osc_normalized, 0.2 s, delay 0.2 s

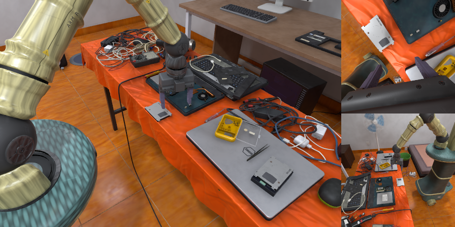R 545 153 824, 1 0 -100, 94 -33 1, 88. Camera 144 -387 1345, 43 62 -65, 82 -58 0

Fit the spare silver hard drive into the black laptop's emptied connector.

[-0.045, 0.210, -0.105, -0.002, 0.000, 0.183, -0.60]
